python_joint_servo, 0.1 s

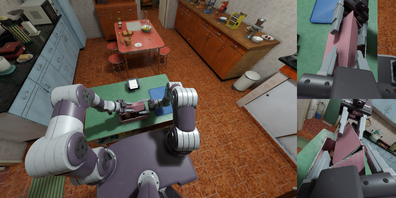R joints 15 57 58 57 -101 -93 -33, 397 -51 134, 5 100 2, 75 -5 66, 83. L joints -3 11 66 86 -93 -45 6, 396 14 163, 14 -71 -69, -98 2 -22, 44. Torso joints 833. Base. Camera 10 -19 845, 52 -14 -84, -26 -96 0
right.servo_j([0.254, 0.995, 1.015, 0.988, -1.769, -1.621, -0.583])
right.gripper.move(0.083)
left.servo_j([-0.049, 0.187, 1.148, 1.509, -1.621, -0.787, 0.108])
left.gripper.move(0.044)
torso.move(0.833)
base.move(0.000, 0.000, 0.000)

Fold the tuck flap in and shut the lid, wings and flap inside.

right.servo_j([0.333, 1.014, 0.991, 0.967, -1.849, -1.638, -0.560])
left.servo_j([-0.054, 0.183, 1.152, 1.511, -1.616, -0.777, 0.104])
left.gripper.move(0.042)
